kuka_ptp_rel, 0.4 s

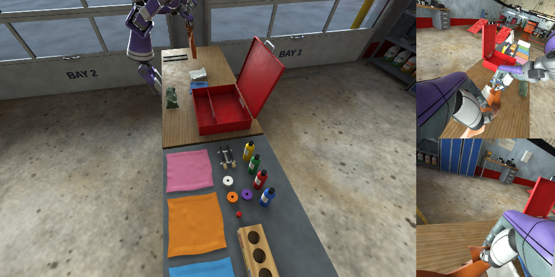R joints 146 35 -119 128 80 -81 132, 424 -107 1193, 13 17 -98, 77 -63 0, 0, tips 13 42 123, 17 53 124, 7 45 62, -10 43 56. L joints 86 31 -37 86 110 -98 27, 419 59 1283, -62 -37 -69, -62 77 15, 0, tips 16 -40 123, 18 -54 124, 6 -45 63, -10 -43 55. Torso joints 519. Base. Camera 262 -1851 1734, 10 64 -76, 98 -18 -2

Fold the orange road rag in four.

R: PTP_REL {A1 -2.84, A2 0.68, A3 -1.85, A4 4.42, A5 -7.69, A6 3.04, A7 5.08}
L: PTP_REL {A1 9.76, A2 -6.65, A3 -7.76, A4 -11.34, A5 2.23, A6 -7.12, A7 -10.61}
L: GRIP(0.2)
